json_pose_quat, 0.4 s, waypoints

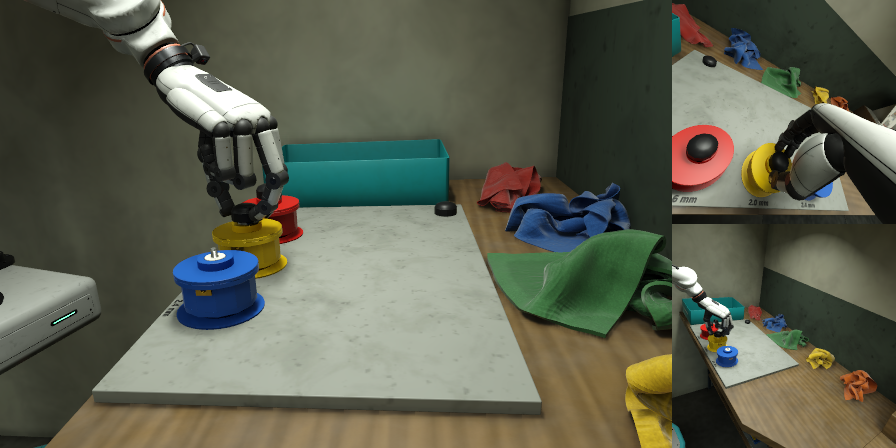R 491 194 906, 0 0 -100, 100 -3 0, 35, tips 21 36 177, 34 92 179, 9 93 178, -14 57 94, -30 56 84. Base. Camera 898 -397 1095, -40 87 -30, 92 40 -5
{"arm": {"position": [0.491, 0.194, 0.906], "rotation": [0.000, 0.718, 0.696, 0.000], "gripper": 0.035, "thumb": [0.021, 0.036, 0.177], "index": [0.034, 0.092, 0.179], "middle": [0.009, 0.093, 0.178], "ring": [-0.014, 0.057, 0.094], "little": [-0.030, 0.056, 0.084]}, "base": [0.000, 0.000, 0.000]}

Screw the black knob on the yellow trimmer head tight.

{"arm": {"position": [0.491, 0.193, 0.906], "rotation": [0.001, 0.877, 0.481, 0.001], "gripper": 0.017, "thumb": [0.023, 0.052, 0.173], "index": [0.033, 0.082, 0.177], "middle": [0.009, 0.087, 0.176], "ring": [-0.014, 0.057, 0.088], "little": [-0.029, 0.056, 0.079]}}
